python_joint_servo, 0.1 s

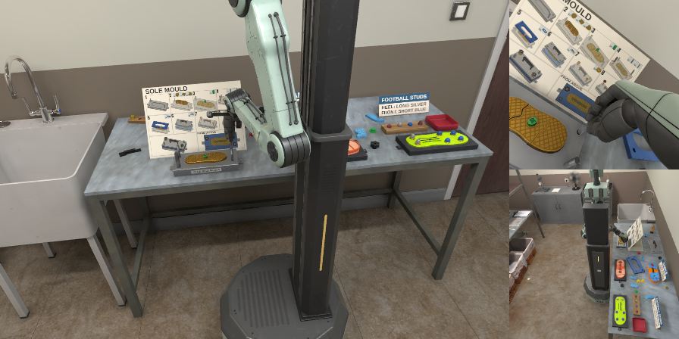R joints 70 -31 129 -13 -57 24, 169 -296 108, 5 -9 -99, 1 -100 9, 0, tips 18 47 148, 32 65 150, 8 65 149, -13 51 68. Torso joints 790. Base. Camera 180 1000 825, -7 -82 -57, -99 11 -4
arm.servo_j([1.216, -0.543, 2.247, -0.230, -1.000, 0.416])
arm.gripper.move(0.000)
arm.move_thumb(0.018, 0.047, 0.148)
arm.move_index(0.032, 0.065, 0.150)
arm.move_middle(0.008, 0.065, 0.149)
arm.move_ring(-0.013, 0.051, 0.068)
torso.move(0.790)
base.move(0.000, 0.000, 0.000)

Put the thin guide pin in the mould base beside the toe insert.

arm.servo_j([1.216, -0.544, 2.229, -0.233, -0.982, 0.420])
arm.move_thumb(0.021, 0.060, 0.144)
arm.move_index(0.029, 0.057, 0.148)
arm.move_middle(0.007, 0.061, 0.147)
arm.move_ring(-0.013, 0.050, 0.068)
